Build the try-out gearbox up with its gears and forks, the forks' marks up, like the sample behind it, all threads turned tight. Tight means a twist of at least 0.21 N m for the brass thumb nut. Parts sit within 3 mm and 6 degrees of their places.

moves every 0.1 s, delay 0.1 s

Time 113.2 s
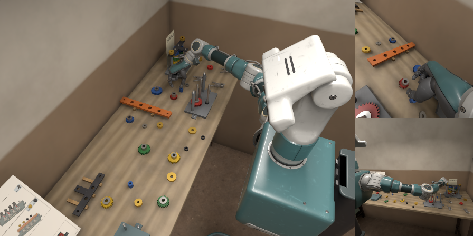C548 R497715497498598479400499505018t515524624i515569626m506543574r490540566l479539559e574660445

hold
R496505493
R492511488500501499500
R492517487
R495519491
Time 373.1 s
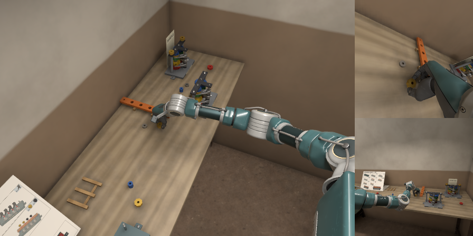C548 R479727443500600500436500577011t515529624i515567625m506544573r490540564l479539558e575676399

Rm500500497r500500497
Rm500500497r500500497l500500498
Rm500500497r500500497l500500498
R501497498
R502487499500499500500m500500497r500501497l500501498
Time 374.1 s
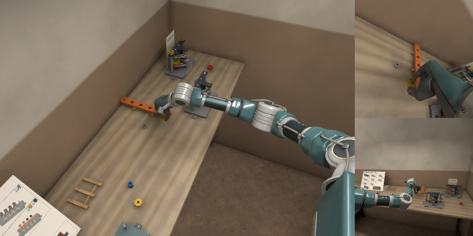C548 R484715446500600501425500566011t515530624i515567625m506544564r490541557l479541551e582670405

R534458522500472500500m500501499r500502499l500501500
R533458522500471500500
R533458522500471500500
R534459521500472500500
R532463520500473500500
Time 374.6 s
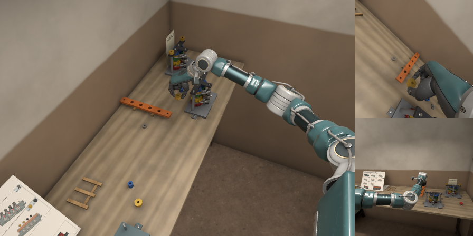C548 R501694459500600500402500522012t515530624i515567625m506545563r490543556l478542551e593659412

R530471519501475500500
R522490513501481500500
R515506508500487500500
R508513503500493499500
R504511499
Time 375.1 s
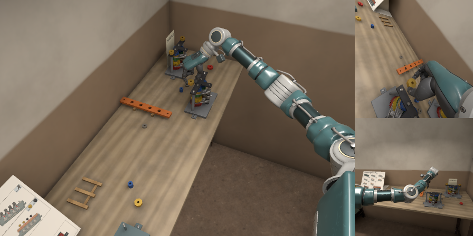C548 R514684468499600500401499484012t515530624i515567625m506545563r490543556l478542551e589650414

R502507498
R501504498
R501503498
R501503497
R501502498
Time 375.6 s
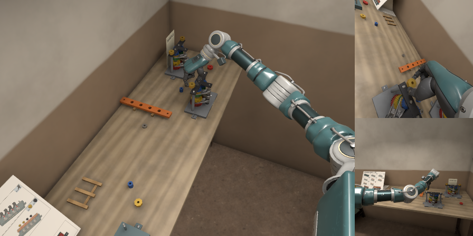C548 R515688468500600500402500481012t515530624i515567625m506545563r490543556l478542551e588651413

R501501498
hold
hold
R501499498
Rt500512496i503487496
hold
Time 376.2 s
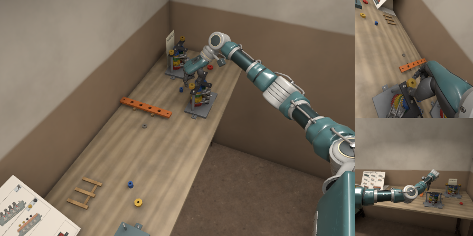C548 R515689468500600500402500482012t515530624i515567625m506545563r490543556l478542551e588652413

hold
hold
hold
R501498497
R501498496
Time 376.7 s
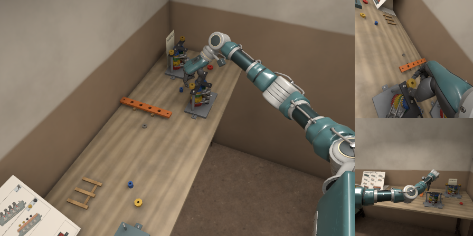C548 R515689469500600500402500482012t514529624i516566625m506545563r490543556l478542551e588652413

Rt502513497i500488497
hold
hold
hold
R502499497
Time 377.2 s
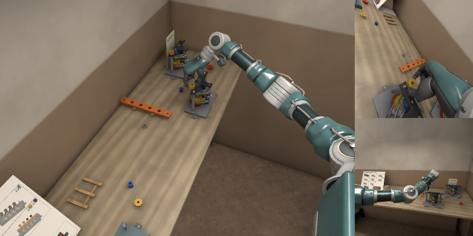C548 R515689468500600500402500482012t514529624i515567625m506545563r490543556l478542551e589652413

R504500496
R506501495
R506502495
R506502495
R505503496
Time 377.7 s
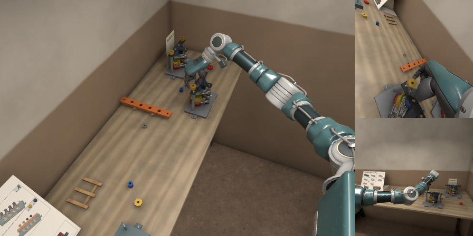C548 R516690467500600500402500481012t514529624i515567625m506545563r490543556l478542551e592653413

R503503497
R501504498
R500504498
R500504498
R501504498
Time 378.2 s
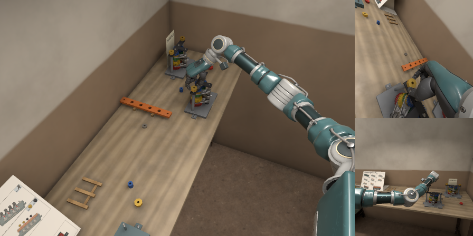C548 R517692467500600500402500482012t514530624i515567625m506545563r490543556l478542551e593655413

R501499498
R501498498
hold
hold
hold
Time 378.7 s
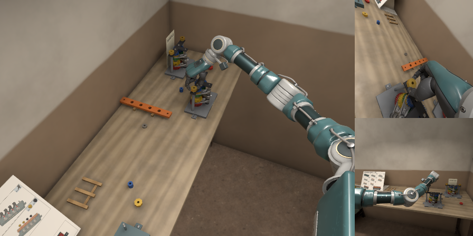C548 R517692467500600500402500482012t515530624i515567625m506545563r490543556l478542551e593655413

hold
R502500497500517500500
R502500497500533501500
R502499497501541501500
R502500497500543501500
R501500497500544501500
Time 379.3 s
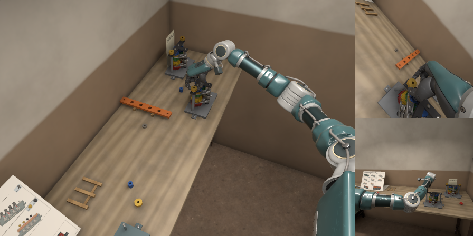C548 R517692467500600500402500519011t514530624i515568625m506545563r490543556l478542551e604657414

R501500497500543500500
R501500497500543500500t503511497
R500499498499540500500
R501497498500525500500
R501495498500510500500
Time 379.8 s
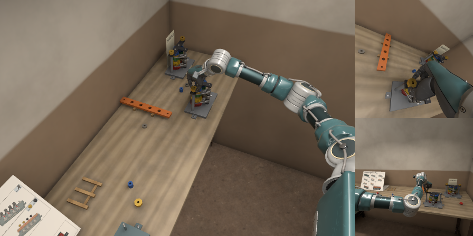C548 R517692466500600500442500581011t514531624i515568625m506545563r490543556l478542551e607658413

hold
R501495498
hold
hold
R501498498t501508498i502489497
R501500499t500503499i500496499
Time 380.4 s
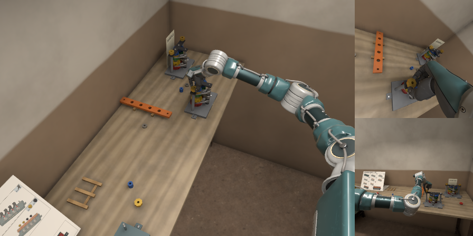C548 R517692466500600500449500586011t515531624i515568625m506545563r490543556l478542551e606658413

R499501503t500499500i500501500
R497501507t500499500i500501500
R493500505t500499500i500503500
R489500501i500502500
R485501499i499500500
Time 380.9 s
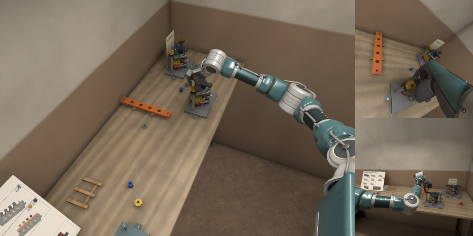C548 R516692468500600500449500586021t514522625i515570625m506545563r490543556l478542551e603659413

R484501497t503508499i500499500
R498501486501498500500t503512498
R515499477501497500500t502512498
R523498483t500502499m500499503r500499502l500499501
R519498496t499496500m500499506r500497503l501498505
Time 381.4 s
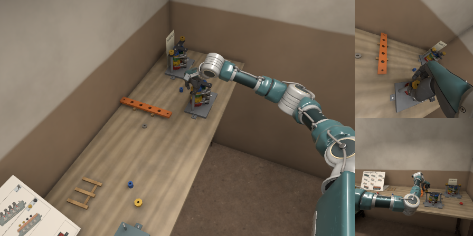C548 R515693463501600501447499585013t516530624i515571625m506545563r490543556l478542551e604660413

R515500504t499495501r500498506
R517500506i499492499m500499504
R520499505i499488499r500500502
R518500504500500500500t500499500i500484498r500500501
R501499511500498500500i501484498
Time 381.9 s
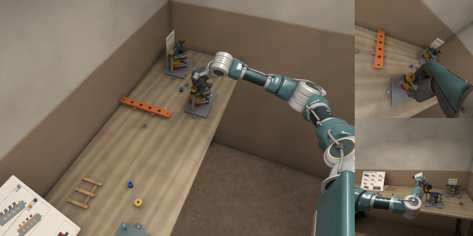C548 R523693465500600501447499585019t515525624i514575626m506543569r490541562l479540556e613657413

R483500520500497500500i501495499m500500501r500500501l500500501
R477501512i500502500m500500502r500500502l500500502
R483501498i500505501e484502500
R489498491m500500502r500500502
R488498490m500500502r500500502l500499501
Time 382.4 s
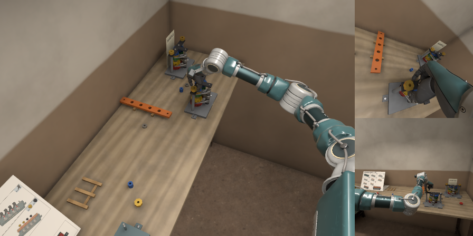C548 R517693470501600501444500583019t511522624i515568625m507543571r490541564l478540558e605658413

R484499493t506504500m500500502
R484499494500499500500t507506500
R499499486500498500500t506509499
R517499478500497500500t502506499
R525498485t499501500
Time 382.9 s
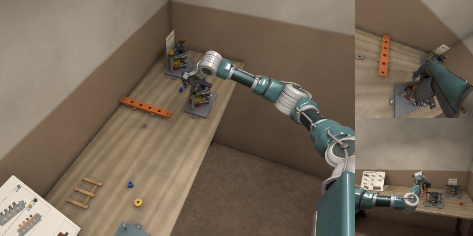C548 R512693464501600501442500582016t518526624i515570626m507543573r490540566l478539559e601660413

R520498498t498498500l501500501
R515500506t497498500m500500501
R517500508i499494499
R521500507i499491498
R520500506i499486498
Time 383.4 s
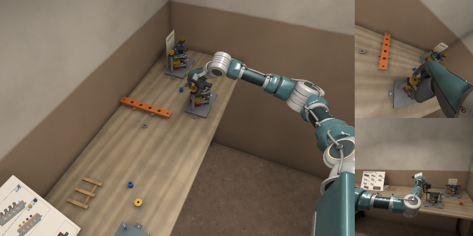C548 R519693464500600501441499580022t515525624i516581627m507543574r490541566l479539560e611657413

R502499512500499500500i499483498
R482499519501497500500i500491499
R476501510i500501500
R482501496500499499500i500504501
R490498490t501500500i500504501
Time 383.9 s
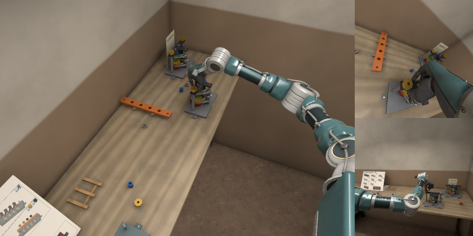C548 R517693470501600501439500579017t512523624i515566625m507543574r490541566l479539560e607658413

R489498490
R484499493t506504500
R484499494t507506500
R500499486500498501500t506509500
R519500479500497501500t502506500
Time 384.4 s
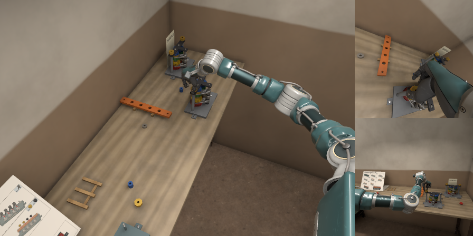C548 R511693466501600500438500579018t517523625i515569626m507543574r490541566l479539560e600660413

R525498486t499500500
R519498498t498498500
R515499507500500499500t497498500
R517499510
R520499509i499492499
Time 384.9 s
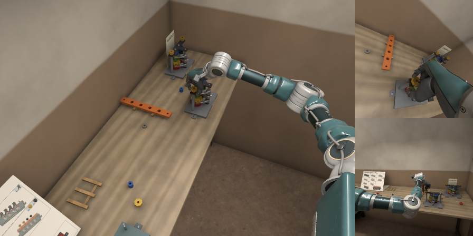C548 R518693463499600500435499576020t515525625i517577627m507543574r490541566l479539560e611658413

R521500506i499487498
R514499500i499484498
Ri500489498
R498500498i500500499
Ri500504501
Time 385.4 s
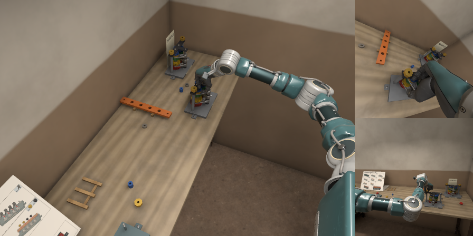C548 R526693465500600501436500577015t515524625i515564625m507543574r490541566l479539560e617655413

hold
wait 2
R501499499
hold
hold
R500499499
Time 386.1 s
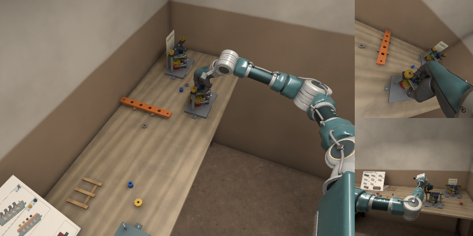C548 R525693466500600500436500577017t515524625i515569626m507543574r490541566l479539560e616655413

hold
R494499505
R483499516500498500500
R477499515500497500500
R481499501
R488499490
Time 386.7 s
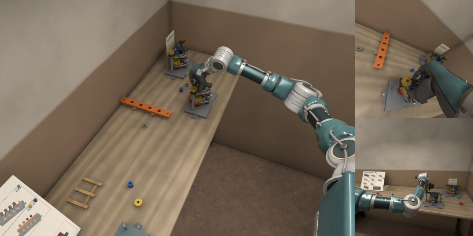C548 R519693471500600500434500575017t515524625i515569626m507543574r490541566l479539560e607658413

R490498488t504502500
R486498490t506503500e490501499
R482499492t507505499
R491499490501499501500t507509499
R511500482501497501500t504510499
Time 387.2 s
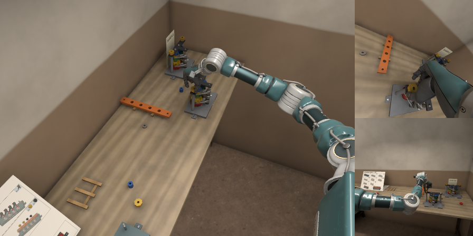C548 R512693467500600500434500575023t514518625i515569626m507543574r490541566l479539560e602659413

R525499483500497500500t500503500
R524498494t498499500
R516498504
R514499509t498498500i499495499
R517500509i499492498
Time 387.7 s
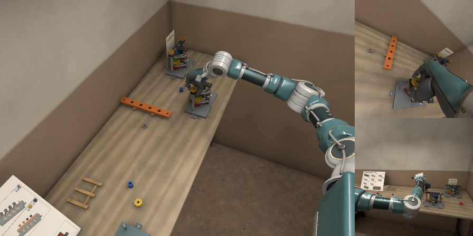C548 R517693462500600501431499572019t516525624i516575627m507543574r490541566l479539560e611657413

R520500507i499489498
R510499509500500500500i500486498
R489498515500498500500i501487498
R475500513500497500500i500498500
R478501500i500503501
